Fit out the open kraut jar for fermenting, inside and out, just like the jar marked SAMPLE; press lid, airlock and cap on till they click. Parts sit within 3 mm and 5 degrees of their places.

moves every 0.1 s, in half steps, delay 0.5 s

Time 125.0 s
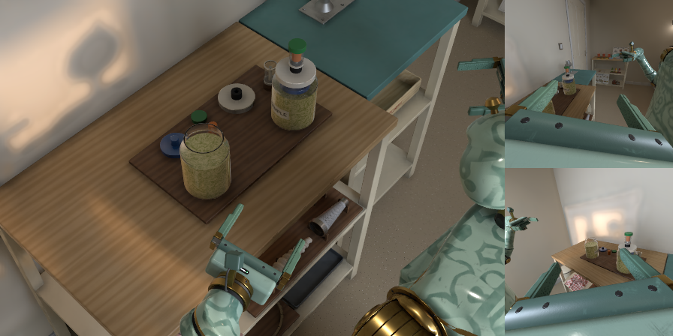C552 R608753500400508498498490599110e689802459 L505741408544506590586526456110e503798325

hold
B501501500
B505503502
B509505503
B514508505
B518511507
L498500500 B521513508
B525515508
B529518510
B531519511
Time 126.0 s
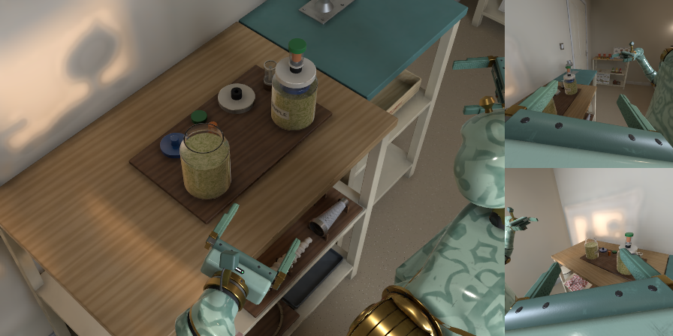C552 R604753501400508498497490599110e684802461 L501741408543506590587526457110e500798325

B532520511
B534521512
B534521512
B534521512
B534521512
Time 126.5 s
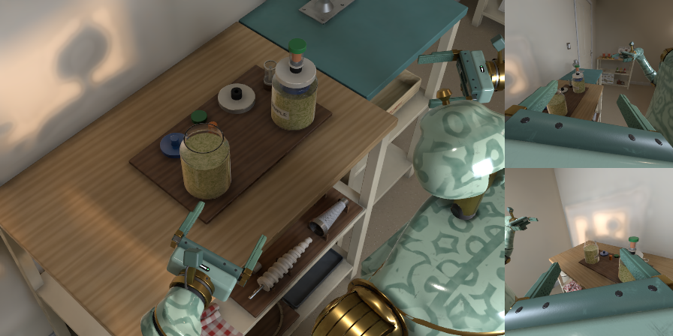C552 R583753506400508494493490599110e666802469 L484741410540506592588525460110e486798327

B533520512
B531519511
B528517510
B525515509
B521513507
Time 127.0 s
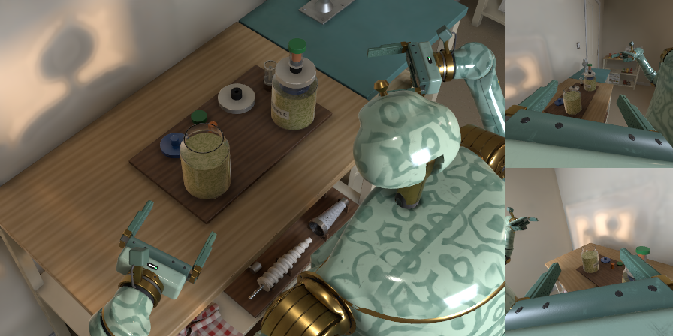C552 R557753512401508489489490599110e641802478 L463741410536506593590526464110e468798328

B517511506
B514508505
R502498499 B509505503
hold
hold
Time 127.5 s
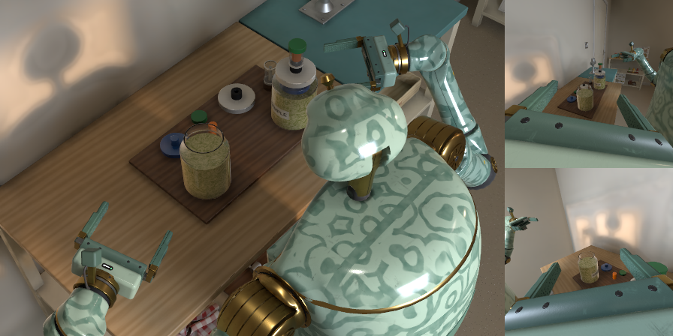C552 R536753515401508486485490598110e622802484 L445741411532506594591525467110e454798328

hold
hold
hold
hold
hold
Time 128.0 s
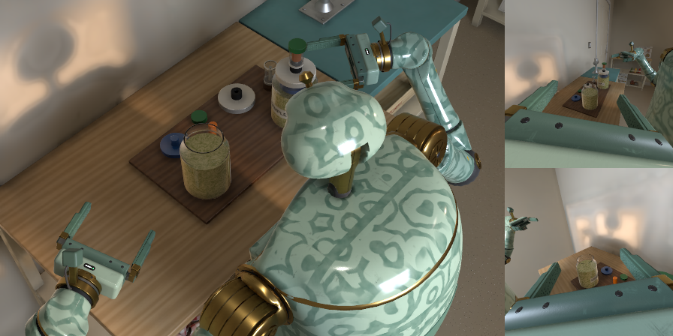C552 R531753516401508485484490598110e616802486 L441741411531506595591526468110e450798328

R474508504502498492460
R446516512504494482460
R423524515508492473460
R410530516509490469481
R404534517510490467500
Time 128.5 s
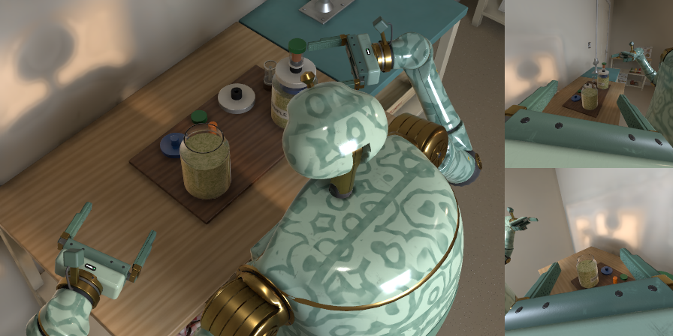C552 R531753516401508485484490598110e616802486 L441741411531506595591526468110e450798328

R406536517508492467500e460416593
R409536520510492467500e437430584
R412536518510492467500e416450571
R412538518510492467500e396466558
R410540518510492467500e383476545
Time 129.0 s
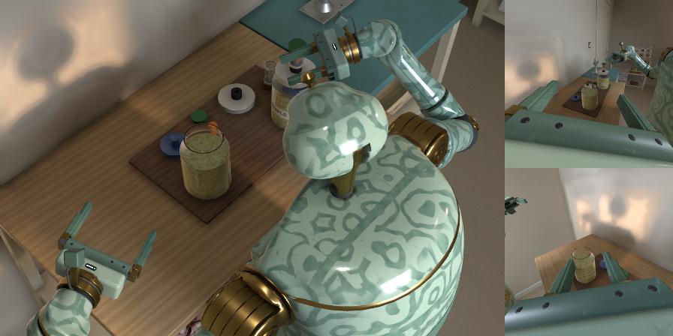C552 R507761520409535478472488595052e614785507 L441741411531506595591526468110e450798328

R408542516510492465500
R409542514510492465500
R410544514510490467500
R413548513512490468500
R418554510512490468500
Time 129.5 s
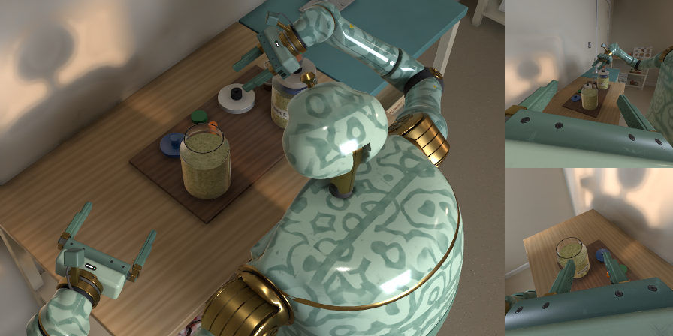C552 R483772524426562474460491591052e589773525 L441741411531506595591526468110e450798328

R421560506512492468500
R430570502509494471500
R439580496507494477500
R458580488
R473574485503500497500
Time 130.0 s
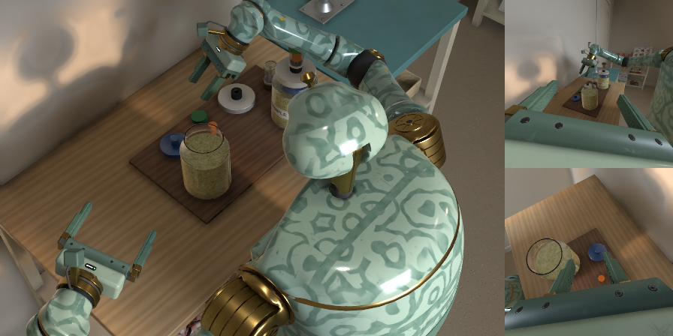C552 R462784527449582474450496587052e556763527 L441741411531506595591526468110e450798328

R486560489
R494540490
R497520493
hold
R500500500
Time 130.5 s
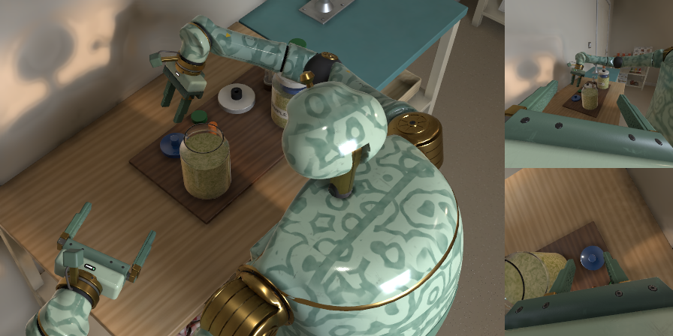C552 R448804526464590476446501584052e537763519 L441741411531506595591525468110e450798328

hold
hold
hold
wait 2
R500498498
hold
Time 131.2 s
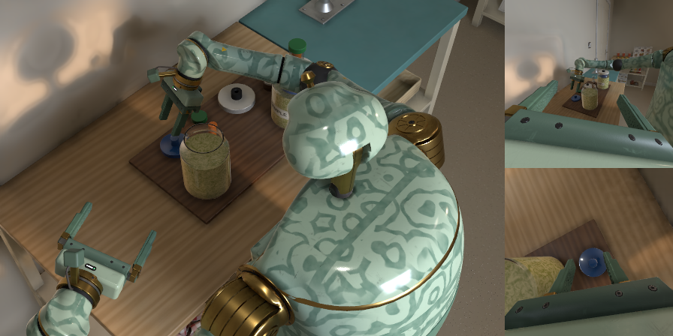C552 R447810524464591477447500584052e536766518 L441741411531506595591526468110e450798328

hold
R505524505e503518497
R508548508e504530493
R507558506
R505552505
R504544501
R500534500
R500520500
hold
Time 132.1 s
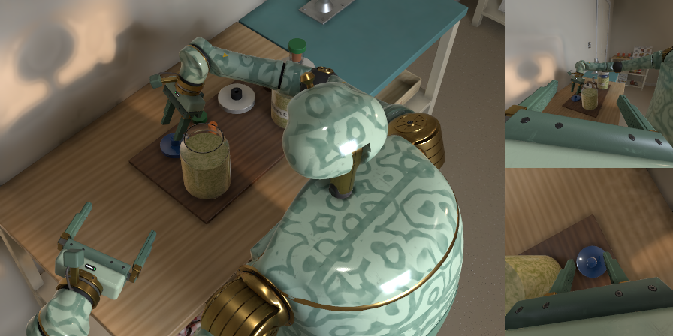C552 R448818526464591477446500584052e537770517 L441741411531506595591526468110e450798328

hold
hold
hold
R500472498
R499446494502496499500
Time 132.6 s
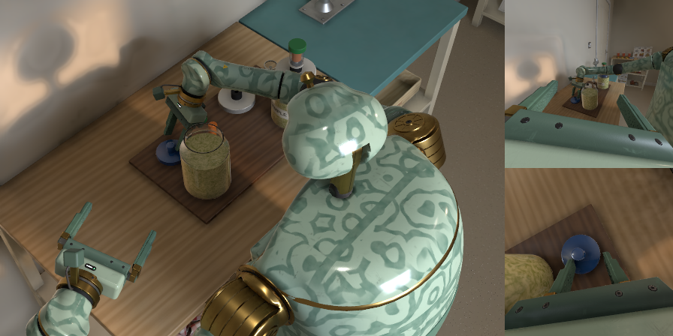C552 R448826526464591477446500584052e536774515 L441741411531506595591526468110e450798328

R494448474503486497500
R486470456503480495500
R486508462503484495500
R494538482502490499500
R499548496
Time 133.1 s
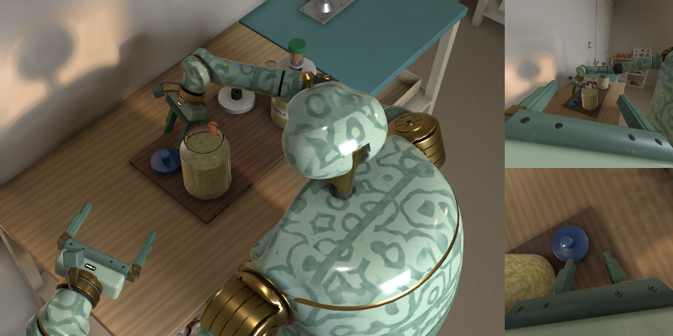C552 R448820525465591477446500584052e536771517 L441741411531506595591526468110e450798328

R502536500500498500500
R500520498
hold
hold
R501498502
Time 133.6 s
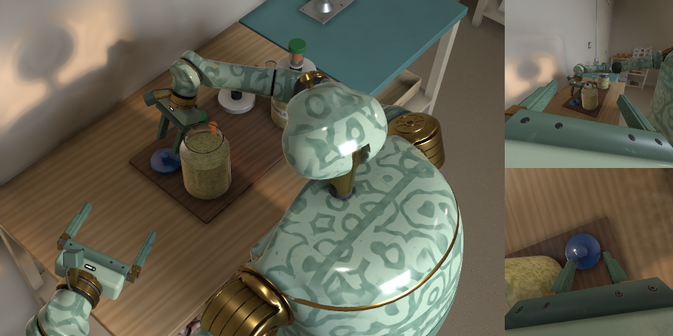C552 R446823519470592476436500577052e532771514 L441741411531506595591525468110e450798328

R501494502
R502474500
R501452496500496500500
R498446489500486500500
R494454482500474500500
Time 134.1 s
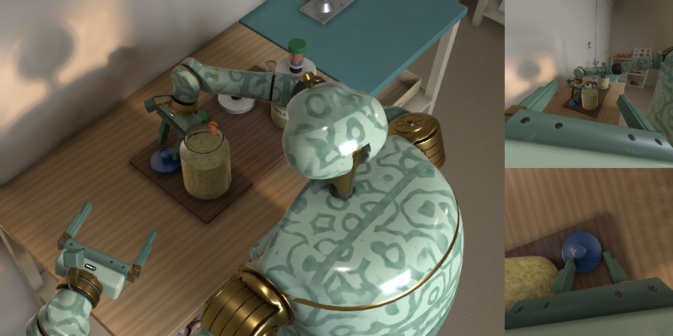C552 R446826519471592475436500577052e532772513 L441741411531506595591526468110e450798328

R490484473500470500500
R489512469500472500500
R494532480500480500500
R497542493500490500500
R500542498500496500500
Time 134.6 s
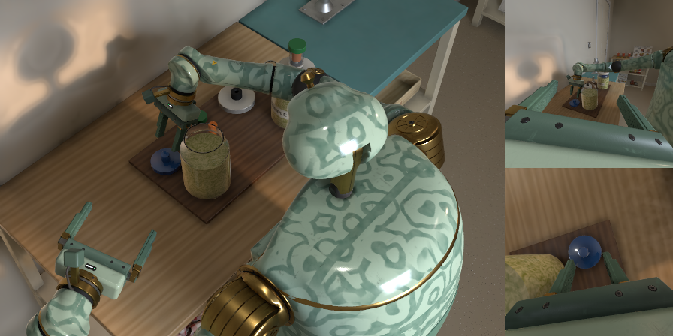C552 R445816517473592473428500570052e530766514 L441741411531506595591526468110e450798328

R500532500
R500518500
hold
hold
hold
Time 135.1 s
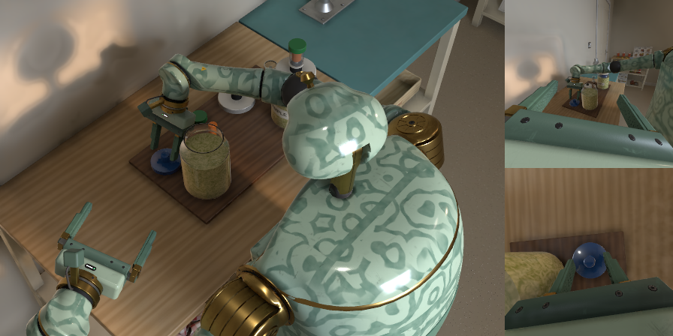C552 R444824513478592469418500558052e525767510 L441741411531506595591526468110e450798328

R502498500500500500460
R502498500500500500460
R500500498500500500460
R500500500500500500479
hold
hold
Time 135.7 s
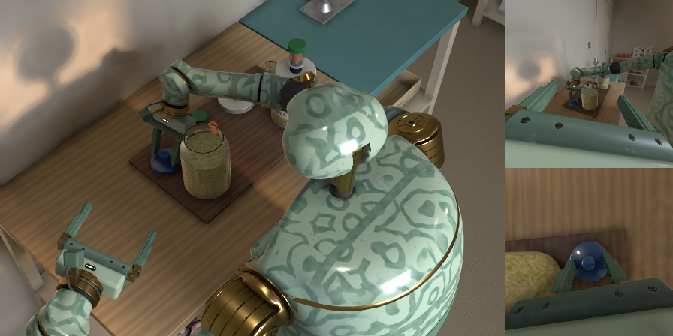C552 R444826513478592469418500558047e525768509 L441741411531506595591526468110e450798328

R500488498e502502500
R500466498500504500500e506496508
R500438502500512500500
R499412504500518500500
R499398504500524500500
R499396506500526500500
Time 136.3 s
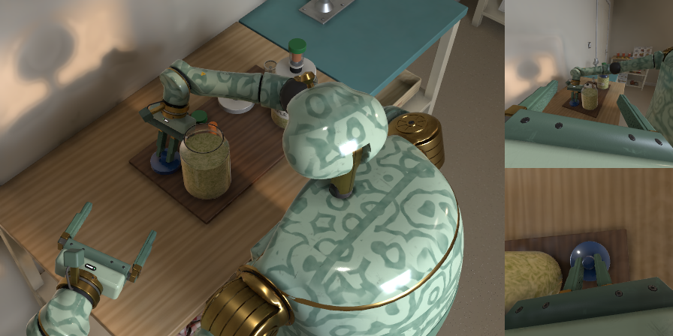C552 R444825513478592468418500558020e525768509 L441741411531506595591526468110e450798328

R503396507500526500500
R509396506498526500500
R523400499498526500500e524470520
R543408490500528500500e541478528
R565434478500528500500
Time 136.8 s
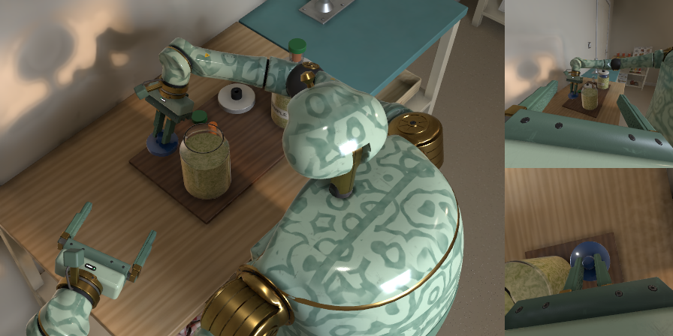C552 R443800514472592474432500573020e529760515 L441741411531506595591526468110e450798328

R583464468498526500500
R586494465498524500500
R580512465499522498500
R565520470499518498500
R546518478498512500500
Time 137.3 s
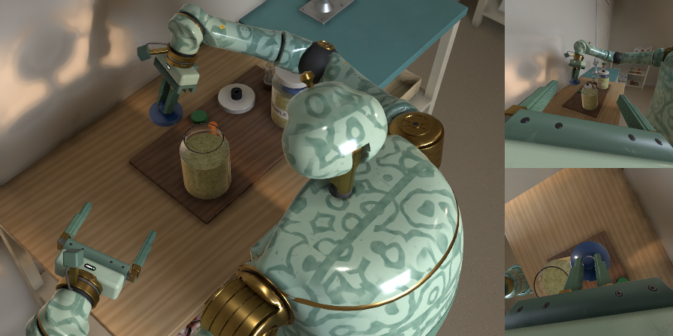C552 R451779512466592482451499587020e538752522 L441741411531506595591526468110e450798328

R528512486500508500500
R512506494
hold
hold
hold
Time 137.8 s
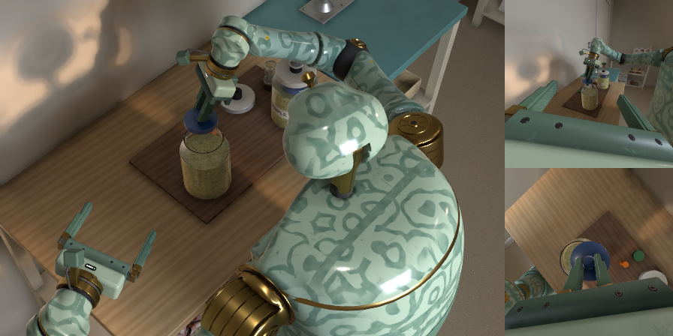C552 R470780504463592488469500595020e554759528 L441741411531506595591526468110e450798328

hold
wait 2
Re501492502
Re510468509
Re518446512
Re518436510
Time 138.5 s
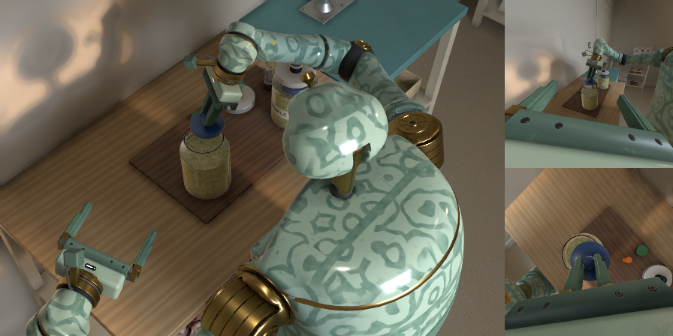C552 R472781504463592489470500595020e555759528 L441741411531506595591526468110e450798328

R502498499e517434508
R502498499498500500500e515436506
Re512434501
R500496498e509430496
Re508432494
Re505432489 Le500500500
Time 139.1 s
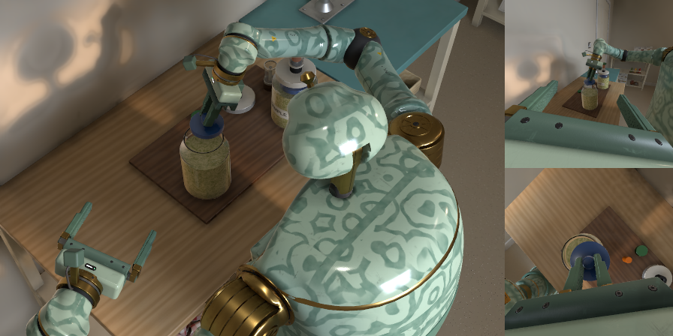C552 R471781504463592489470499595020e559746530 L441741411531506595591526468110e450798328

Re502430484
Re502430482
hold
R502496500
hold
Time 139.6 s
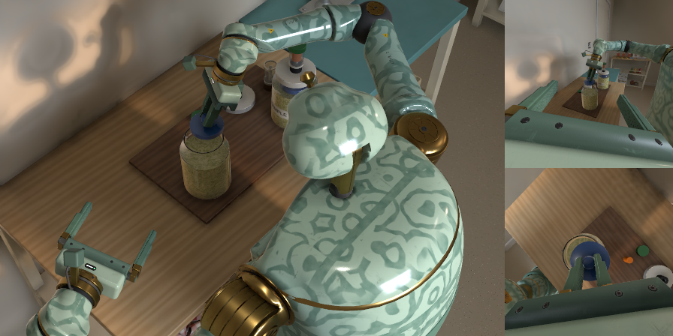C552 R472782504463592488470500596020e561728529 L441741410531506595591526468110e449799328

hold
hold
R495500485
R490504473
R489512475
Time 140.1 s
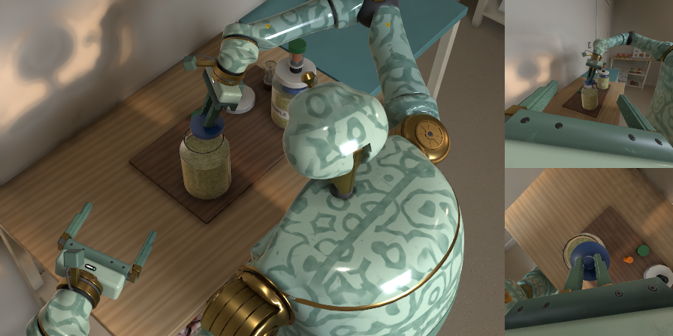C552 R472781504463592488470500596020e561720527 L441741411531506595591525468110e450798328

R494516482
R498524491
R501532496e490508500
R502538499
R500540500
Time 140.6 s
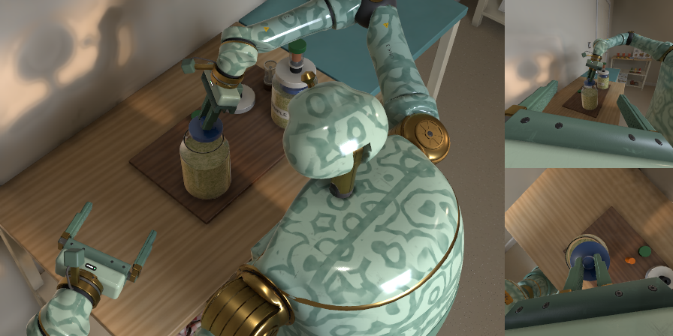C552 R470782501463592489470500595020e559720526 L441741411531506595591526468110e450798328

R500536500
R502530500
R502516500
hold
R502500499500500498500
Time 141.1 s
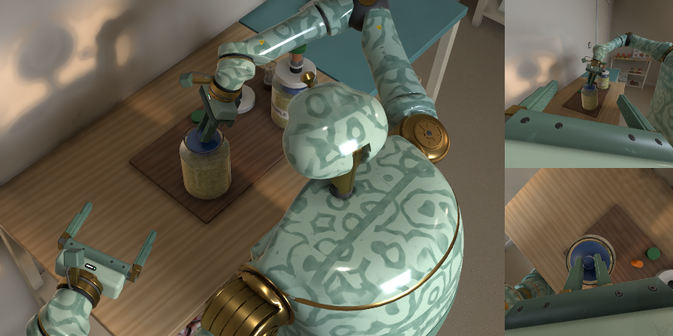C552 R470791499463592488470500595020e556723527 L441741411531506595591525468110e450798328

hold
hold
R500502498500500500513
hold
R500500500
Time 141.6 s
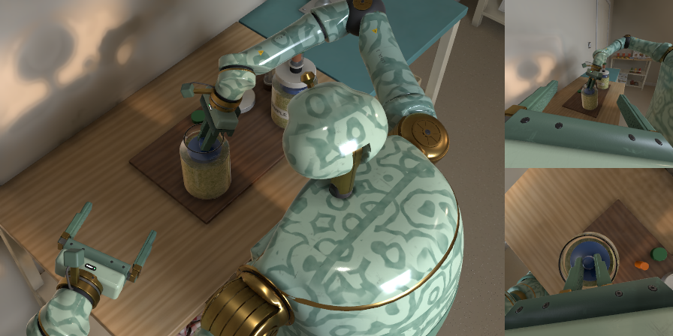C552 R469796499463592489470500595020e556725527 L441741411531506595591526468110e450798328

hold
hold
hold
R502470500
R501444502500502500500
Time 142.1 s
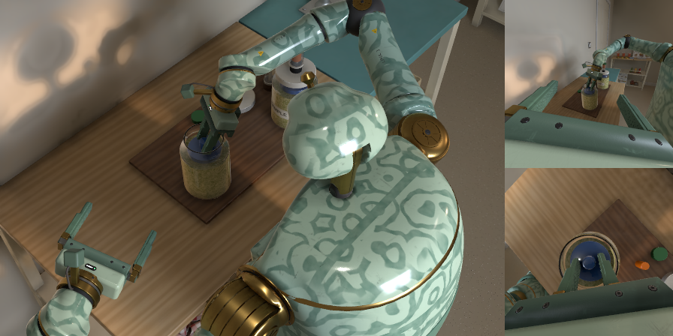C552 R470797499463592489470500595033e555725527 L441741411531506595591526468110e450798328

R503442515500512500500
R505460532502526500522
R506476545502534500500
R508484553502536500500
R510490556502536500500
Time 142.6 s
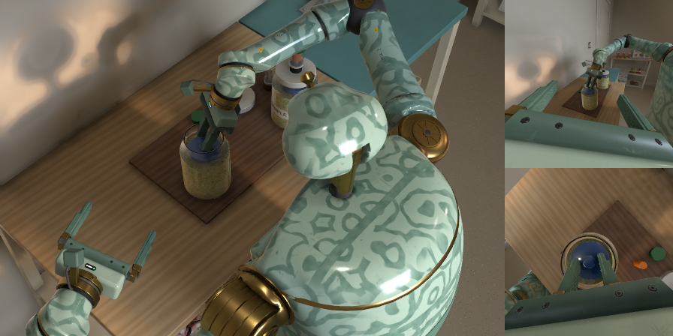C552 R470791499463592489471500596033e557723527 L441741411531506595591526468110e450798328

R508492553501536502500
R508494553501538502500
R510496554502538500500
R510498554502536500500e507490497
R510500554501536502500
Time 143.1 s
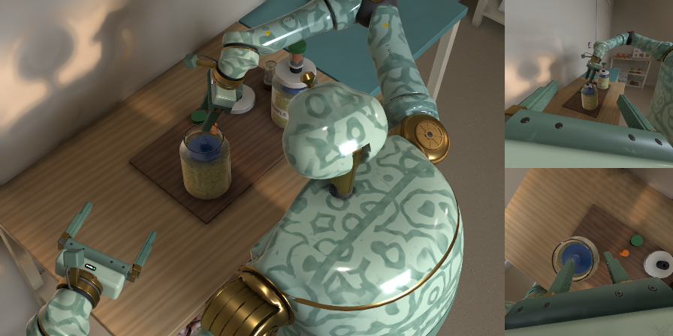C552 R471784513461592503503498600055e561719527 L441741411531506595591526468110e450798328

R510500554501538502500
R512502556502538500500
R512504554502536500500
R511508552502536500500
R513510552502538500500
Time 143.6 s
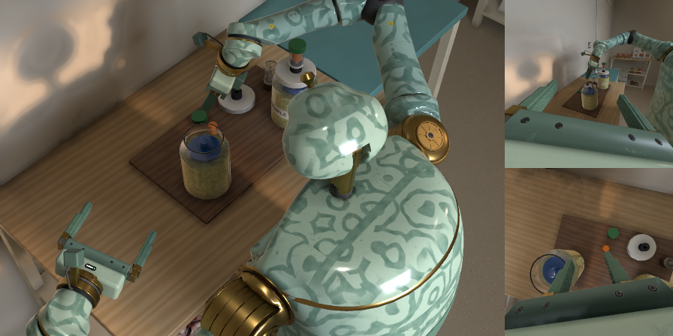C552 R473783526463591516534498594055e564718527 L441741411531506595591526468110e450798328

R513512550501536502500
R513518548501536502500
R513522548502536500500
R514524546502538500500
R513526542502538500500
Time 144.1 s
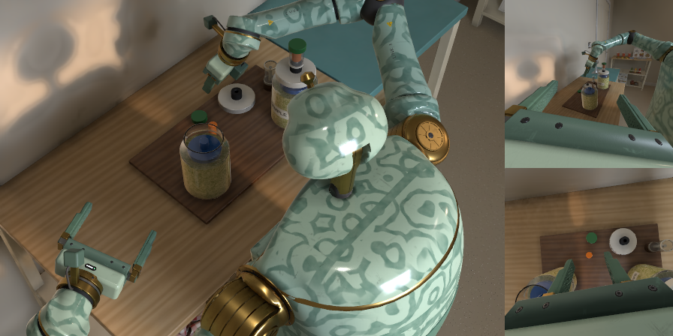C552 R476785541470591529564497576055e563719527 L441741411531506595591526468110e450798328

R514532538502536500500
R515536534501536502500
R515538534501536502500
R514538530502536500500e474516498
R512540527502536500500e470520497
